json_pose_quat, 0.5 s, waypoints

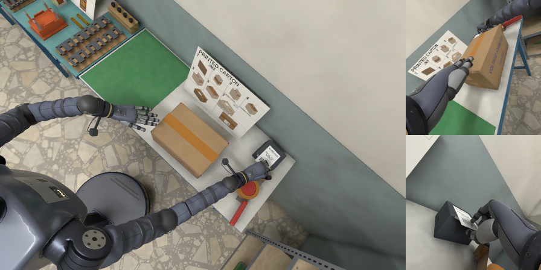R 692 -597 928, 62 -36 -70, 60 -35 72, 8, tips 15 31 124, 15 64 126, 6 43 74, -10 40 66, -21 39 59. L 479 -7 1005, 14 -20 -97, -54 81 -24, 28, tips 55 -104 74, 27 -144 97, 4 -150 106, -17 -142 101, -40 -123 85. Base. Camera 314 -335 1969, 30 6 -95, 56 -82 13
{"right": {"position": [0.692, -0.597, 0.928], "rotation": [0.337, 0.799, 0.458, 0.194], "gripper": 0.008, "thumb": [0.015, 0.031, 0.124], "index": [0.015, 0.064, 0.126], "middle": [0.006, 0.043, 0.074], "ring": [-0.010, 0.040, 0.066], "little": [-0.021, 0.039, 0.059]}, "left": {"position": [0.479, -0.007, 1.005], "rotation": [0.037, -0.288, 0.950, -0.116], "gripper": 0.028, "thumb": [0.055, -0.104, 0.074], "index": [0.027, -0.144, 0.097], "middle": [0.004, -0.150, 0.106], "ring": [-0.017, -0.142, 0.101], "little": [-0.040, -0.123, 0.085]}, "base": [0.000, 0.000, 0.000]}

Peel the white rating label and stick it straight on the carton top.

{"right": {"position": [0.692, -0.597, 0.929], "rotation": [0.338, 0.800, 0.456, 0.194], "gripper": 0.000, "thumb": [0.015, 0.038, 0.124], "index": [0.015, 0.056, 0.126], "ring": [-0.010, 0.040, 0.065]}, "left": {"position": [0.480, -0.006, 1.005], "thumb": [0.055, -0.104, 0.075], "index": [0.027, -0.143, 0.097], "middle": [0.004, -0.153, 0.102], "ring": [-0.017, -0.145, 0.097], "little": [-0.040, -0.122, 0.085]}, "base": [0.000, 0.000, -0.001]}
